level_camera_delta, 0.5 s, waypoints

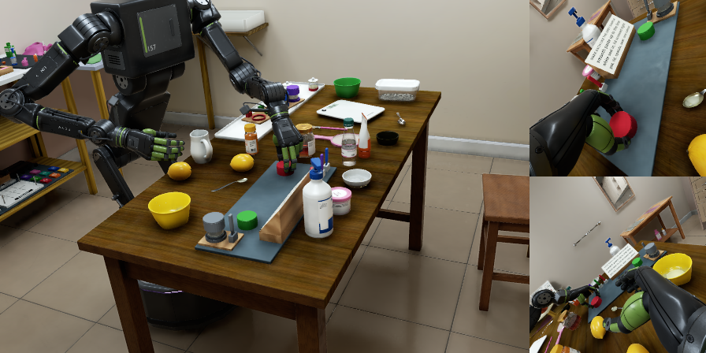R -314 602 1480, 88 25 39, 40 0 -92, 66, tips 15 6 125, 21 87 126, 4 88 125, -12 88 122, -27 87 110. L 1 726 1518, 0 100 1, -35 -1 94, 45, tips 15 -15 124, 24 -75 125, 6 -75 125, -10 -40 61, -21 -40 55. Base. Camera 1514, -4 45 89, 100 9 0

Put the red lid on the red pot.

R500500501500500500499t500500500i500500500m500500500r500501500l499503499 L501472502500500500485t503466491i498519496m500517495r500499496l500499496 B500499500
